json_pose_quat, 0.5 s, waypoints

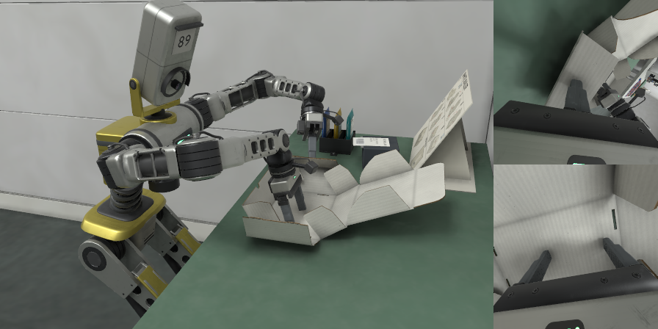R 450 -46 17, 27 0 -96, 1 -100 0, 99. L 440 168 94, 15 -64 -75, 29 -70 65, 0. Base. Camera 750 -1189 661, -33 86 -39, 94 34 -4
{"right": {"position": [0.450, -0.046, 0.017], "rotation": [0.001, -0.990, -0.006, -0.139], "gripper": 0.099}, "left": {"position": [0.440, 0.168, 0.094], "rotation": [0.351, 0.921, 0.166, 0.019], "gripper": 0.000}, "base": [0.000, 0.000, 0.000]}

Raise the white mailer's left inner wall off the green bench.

{"right": {"position": [0.450, -0.045, 0.005], "rotation": [0.001, -0.991, -0.006, -0.133]}, "left": {"position": [0.442, 0.154, 0.097], "rotation": [0.331, 0.930, 0.156, 0.025]}}
